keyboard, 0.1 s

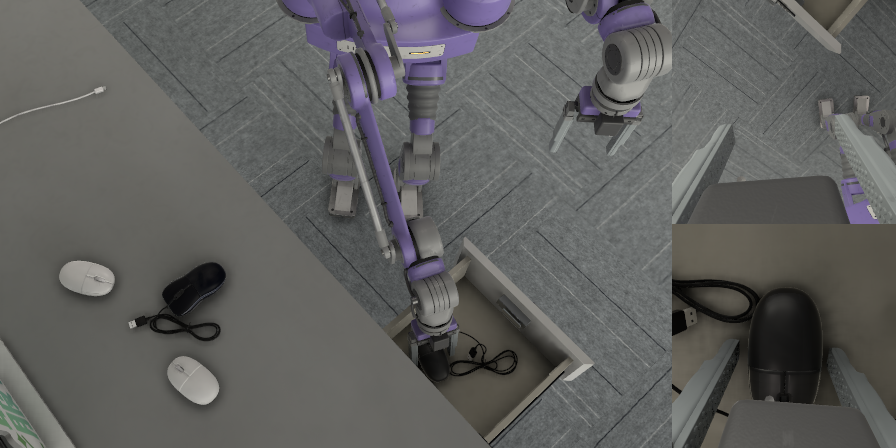R 188 1490 364, 8 97 -25, -95 0 -31, 70. L 389 1020 591, 0 100 0, -100 0 7, 80. Camera 2021, -1 91 41, 100 1 0

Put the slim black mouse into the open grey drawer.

R> z6
